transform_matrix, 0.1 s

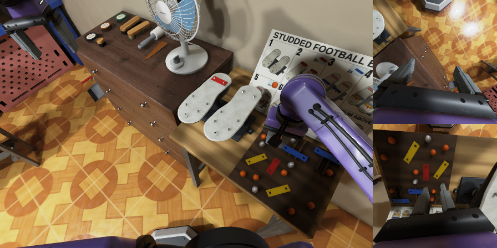R 368 -467 142, 1 1 -100, 54 84 1, 28. L 588 100 417, 0 0 -100, 0 100 0, 94. Base. Camera 111 -238 681, 56 5 -83, -10 -99 -13
right matrix: -0.842 0.540 0.012 0.368 0.540 0.842 0.010 -0.467 -0.004 0.015 -1.000 0.142; gripper: 0.028
left matrix: -1.000 0.000 -0.001 0.588 0.000 1.000 0.000 0.100 0.001 0.000 -1.000 0.417; gripper: 0.094
base: 0.000 0.000 0.000

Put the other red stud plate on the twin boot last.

right matrix: -0.737 0.676 0.003 0.341 0.676 0.737 0.001 -0.479 -0.002 0.003 -1.000 0.096
left matrix: -1.000 -0.001 0.000 0.588 -0.001 1.000 -0.001 0.100 0.000 -0.001 -1.000 0.417
